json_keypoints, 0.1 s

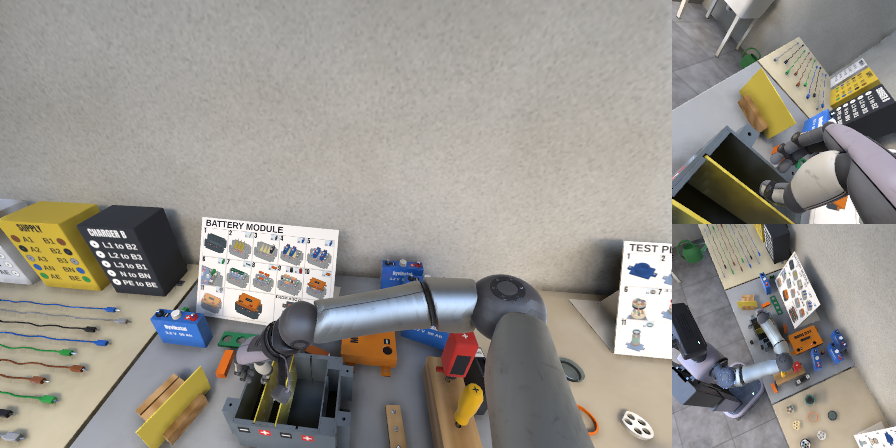R 456 33 139, 0 2 -100, 52 85 2, 18, tips 12 24 104, 19 54 105, 6 55 105, -8 34 56. Base. Head -18 32. Camera 136 -30 671, 81 -26 -53, -30 -95 0
{"arm": {"points": [455.5, 30.3, 258.5, 445.9, 17.0, 138.1, 465.5, 49.1, 138.9], "thumb": [12.1, 24.4, 104.4], "index": [19.5, 54.5, 105.1], "middle": [5.8, 54.7, 105.1], "ring": [-8.1, 33.7, 55.5]}, "base": [0.0, 0.0, 0.000], "head": [-0.310, 0.554]}

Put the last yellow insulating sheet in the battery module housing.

{"arm": {"points": [473.6, 101.7, 253.4, 461.2, 87.2, 133.2, 485.8, 119.6, 133.7], "thumb": [12.1, 22.5, 104.7], "index": [19.5, 56.3, 105.5], "middle": [5.8, 55.6, 105.1], "ring": [-8.2, 33.7, 55.6]}, "base": [-0.1, 0.2, 0.000]}
